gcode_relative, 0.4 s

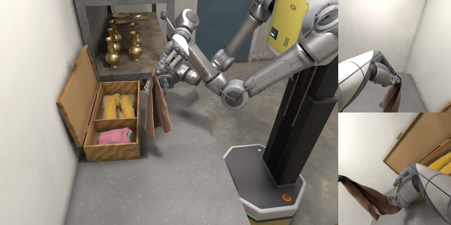R 666 101 196, 13 99 -6, 99 -13 0, 21, tips 14 25 134, 16 77 135, 7 47 80, -11 43 72. L 658 221 369, 69 36 -63, 30 -93 -21, 0, tips 17 -43 135, 18 -57 136, 7 -48 68, -11 -47 60. Base. Camera 710 924 742, -9 -78 -61, -99 12 0

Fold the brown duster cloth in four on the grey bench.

T1 G91 G1 X0.0 Y0.0 Z0.0 A0.0 B0.0 C0.0 S21.1
